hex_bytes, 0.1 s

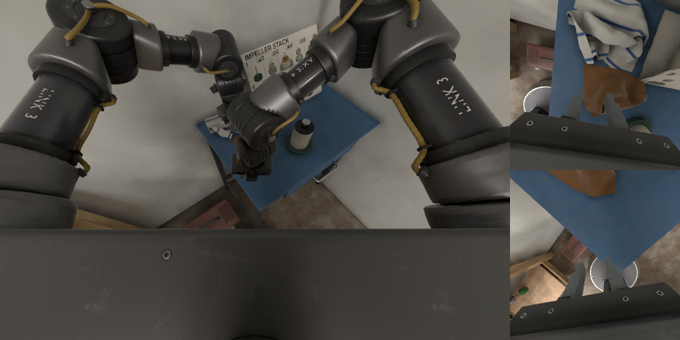R -20 520 257, -10 98 14, 99 10 2, 35. L -70 521 481, 2 99 12, 80 -9 59, 36. Base. Head 0 62. Camera 1444, 0 88 47, 100 0 0

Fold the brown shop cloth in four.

82781A8058088167C5AD680C801829800800800AD4800800800800800
